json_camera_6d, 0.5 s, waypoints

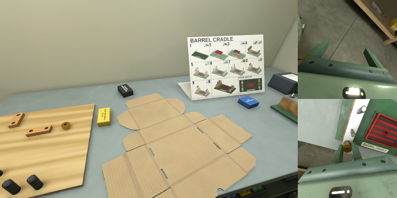R 640 36 445, 0 82 57, 71 -40 57, 26. L -285 939 134, 29 88 -38, -82 2 -57, 110. Base. Head -14 34. Camera 1234, 0 -83 -56
{"right": {"position": [0.640, 0.036, 0.445], "rotation": [-0.700, -0.403, 0.590, 0.714, -0.399, 0.575], "gripper": 0.026}, "left": {"position": [-0.285, 0.939, 0.134], "rotation": [0.497, -0.478, -0.724, -0.818, 0.018, -0.574], "gripper": 0.110}, "base": [0.000, 0.000, 0.000], "head": [-0.248, 0.599]}

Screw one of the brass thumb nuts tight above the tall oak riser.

{"right": {"position": [0.640, 0.047, 0.451], "rotation": [-0.694, -0.402, 0.597, 0.720, -0.390, 0.574], "gripper": 0.000}, "left": {"position": [-0.285, 0.939, 0.134], "rotation": [0.497, -0.479, -0.724, -0.819, 0.018, -0.574], "gripper": 0.110}, "base": [0.000, 0.000, 0.000], "head": [-0.248, 0.599]}
